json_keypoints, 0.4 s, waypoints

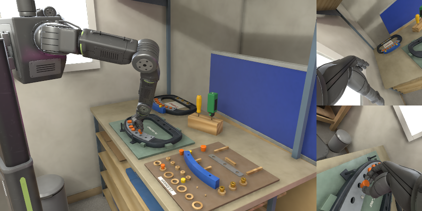R 443 -159 75, 26 0 -96, -1 100 0, 13, tips 13 26 104, 20 52 105, 5 51 105, -8 36 47, -18 35 43. L 383 401 488, 1 0 -100, -100 0 -1, 81, tips 13 10 103, 18 -89 104, 3 -90 105, -11 -90 102, -24 -88 86. Base. Camera -247 -1087 609, 62 71 -33, 74 -67 -2
{"right": {"points": [410.9, -158.8, 190.4, 442.7, -175.2, 74.6, 442.5, -142.0, 74.6], "thumb": [12.9, 25.7, 104.2], "index": [20.3, 52.3, 105.0], "middle": [5.3, 50.7, 105.0], "ring": [-8.1, 35.8, 46.8], "little": [-18.4, 35.0, 42.9]}, "left": {"points": [382.1, 401.7, 608.2, 332.4, 401.3, 487.9, 433.0, 401.4, 488.5], "thumb": [12.7, 10.4, 103.3], "index": [17.7, -89.1, 104.2], "middle": [3.3, -89.6, 105.2], "ring": [-10.5, -90.1, 102.1], "little": [-23.6, -87.9, 85.7]}, "base": [0.0, 0.0, 0.000]}

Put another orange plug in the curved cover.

{"right": {"points": [415.4, -158.7, 182.1, 440.4, -167.9, 64.7, 440.2, -147.4, 64.8], "thumb": [13.1, 34.2, 102.0], "index": [19.5, 48.1, 103.8], "middle": [5.0, 46.4, 103.6], "ring": [-8.2, 35.1, 47.2], "little": [-18.1, 35.0, 42.8]}, "left": {"points": [382.2, 401.4, 608.2, 332.5, 401.1, 488.0, 433.1, 401.2, 488.5]}}
